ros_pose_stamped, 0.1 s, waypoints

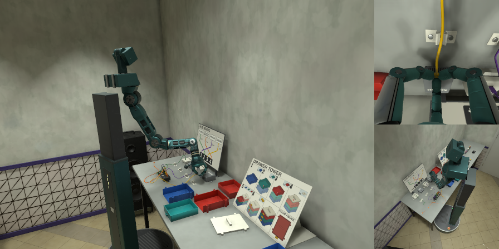R 363 -354 45, 24 -7 -97, 71 70 13, 6, tips 0 -13 135, 11 6 135, -7 4 134. Base. Camera -809 -1590 825, 64 74 -23, 75 -66 -6
pose: {position: {x: 0.3628, y: -0.3537, z: 0.0449}, orientation: {x: 0.389, y: 0.912, z: 0.017, w: 0.126}}
gripper: {position: 0.0062}
thumb: {thumb_x: 0.0000, thumb_y: -0.0131, thumb_z: 0.1355}
index: {index_x: 0.0109, index_y: 0.0063, index_z: 0.1355}
middle: {middle_x: -0.0073, middle_y: 0.0042, middle_z: 0.1340}
base: {forward: 0.0000, left: 0.0000, turn_left: 0.000}

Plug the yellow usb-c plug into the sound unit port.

pose: {position: {x: 0.3664, y: -0.3531, z: 0.0327}, orientation: {x: 0.413, y: 0.905, z: 0.012, w: 0.105}}
gripper: {position: 0.0000}
thumb: {thumb_x: 0.0000, thumb_y: -0.0092, thumb_z: 0.1327}
index: {index_x: 0.0060, index_y: 0.0013, index_z: 0.1315}
middle: {middle_x: -0.0063, middle_y: 0.0032, middle_z: 0.1332}
base: {forward: 0.0003, left: 0.0000, turn_left: 0.000}
